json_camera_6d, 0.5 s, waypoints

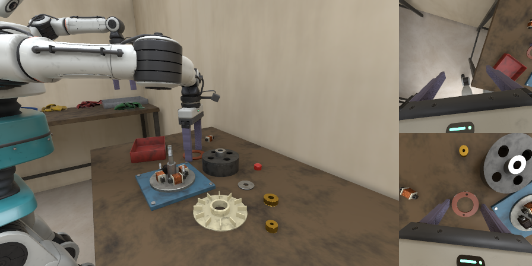R -20 68 739, 5 96 29, -30 29 -91, 98. L -348 -214 947, 5 96 29, 78 14 -61, 128. Base. Camera 292, -5 -96 -29
{"right": {"position": [-0.020, 0.068, 0.739], "rotation": [0.953, 0.045, -0.300, -0.299, 0.290, -0.909], "gripper": 0.098}, "left": {"position": [-0.348, -0.214, 0.947], "rotation": [0.626, -0.254, 0.738, 0.779, 0.145, -0.611], "gripper": 0.128}, "base": [0.000, 0.000, 0.000]}

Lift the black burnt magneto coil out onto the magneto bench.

{"right": {"position": [-0.036, 0.008, 0.692], "rotation": [0.999, -0.046, -0.006, 0.008, 0.291, -0.957], "gripper": 0.058}, "left": {"position": [-0.348, -0.214, 0.947], "rotation": [0.626, -0.254, 0.737, 0.778, 0.145, -0.611], "gripper": 0.128}, "base": [0.000, 0.000, 0.000]}
